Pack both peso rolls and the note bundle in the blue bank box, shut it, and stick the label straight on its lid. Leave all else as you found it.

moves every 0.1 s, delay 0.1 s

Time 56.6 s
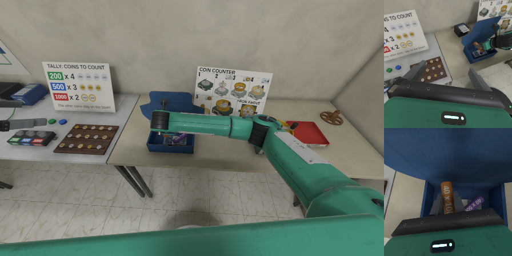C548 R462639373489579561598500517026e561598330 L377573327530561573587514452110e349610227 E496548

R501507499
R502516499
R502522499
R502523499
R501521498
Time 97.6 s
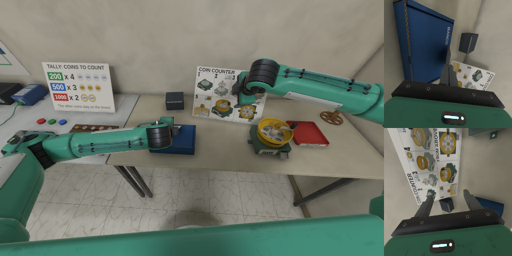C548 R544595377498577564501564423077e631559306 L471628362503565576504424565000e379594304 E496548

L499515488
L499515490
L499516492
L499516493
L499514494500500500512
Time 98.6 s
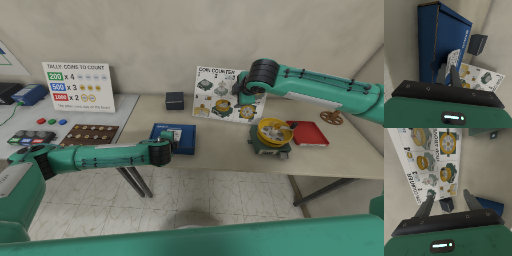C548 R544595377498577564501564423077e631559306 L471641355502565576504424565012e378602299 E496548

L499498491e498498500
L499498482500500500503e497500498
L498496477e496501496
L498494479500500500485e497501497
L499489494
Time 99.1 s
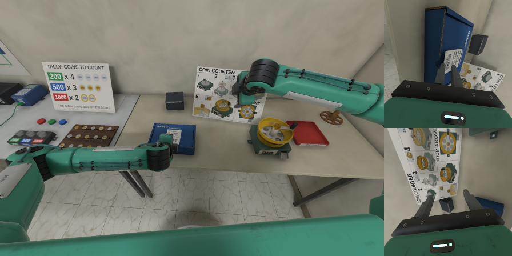C548 R544595377498577564501564423077e631559306 L470640349502565576504424565015e377602298 E496548

L501486510
L503493520
L504505522
L503513516
L501515508
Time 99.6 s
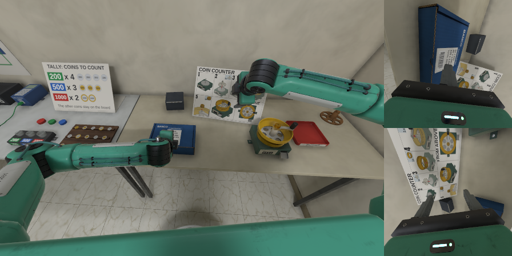C548 R544595377498577564501564423077e631559306 L471637354502565576504424565000e378600300 E496548

L500510501
hold
hold
hold
L500501499
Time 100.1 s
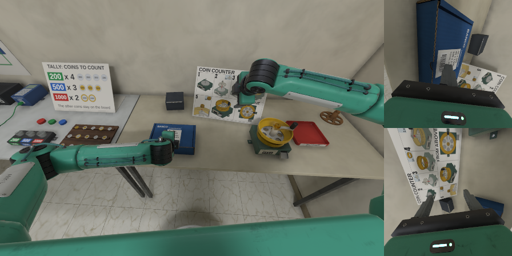C548 R544595377498577564501564423077e631559306 L472642356502565576504424565000e379602300 E496548

L499504499
L499506499
L500505499
L500505499
L500505499
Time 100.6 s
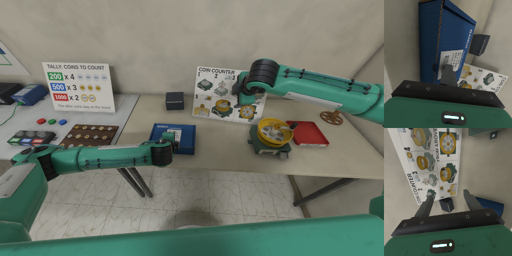C548 R544595377498577564501564423077e631559306 L472644356502565576504424565000e379603299 E496548

L499505499
L500499499
hold
hold
hold
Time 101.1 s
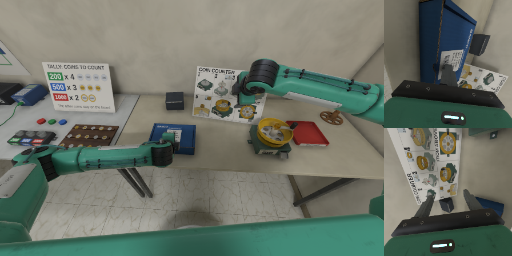C548 R544595377498577564502564423077e631559306 L472644356502565576504424565000e380603299 E496548

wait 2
L499495507
L499492515
L500494521
L501499520
L501503515
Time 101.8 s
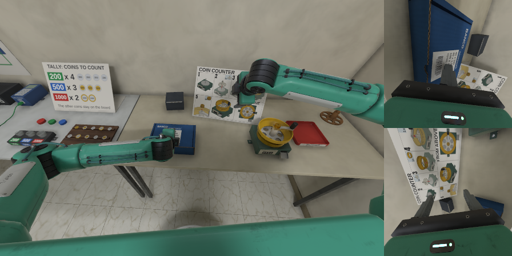C548 R544595377498577564501564423077e631559306 L472643362502565576504424565000e380602301 E496548

L500506507
L500505501
L499501500
L500496506
L500492514
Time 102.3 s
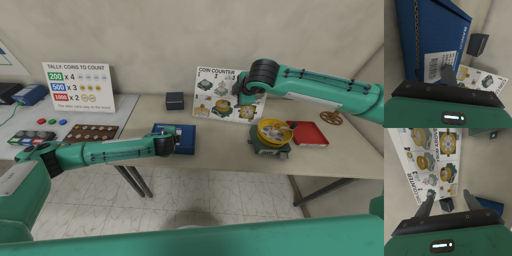C548 R544595377498577564501564423077e631559307 L472644366503565576504424564000e381602302 E496548

L501493521
L501498520
L501503514e505497505
L500506507
L499505501
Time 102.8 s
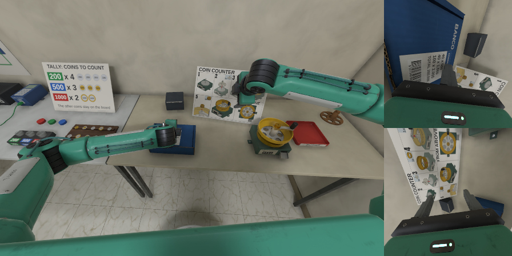C548 R544595377498577564501564423077e631559306 L472643375502565576504424565000e384600304 E496548

L499503499
hold
hold
R499499500500500500532 L498492495
R499499499 L496481490
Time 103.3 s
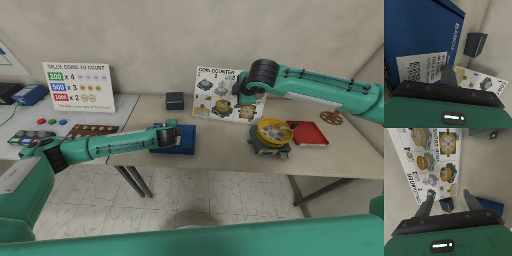C548 R544595377498577564501564423077e631559307 L472644376503564576504424564000e384600304 E496548

L487474485501501500500
L475475482501503500527
L462481483501504499500
L454489485501504499540e455482468
L450496487501503500530e456482464
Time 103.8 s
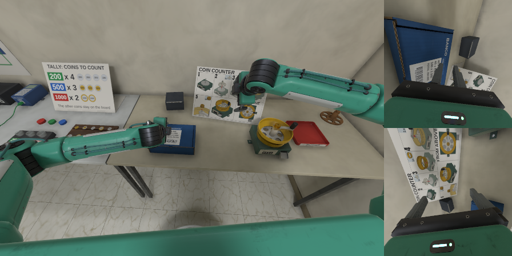C548 R544595377497577564501564423109e631559306 L461633368506564577506423563036e372595298 E496548

L449497488500502500540
L449497487499500500531
L449497486499498500533
L450498485499497500500
L452499485499496500500
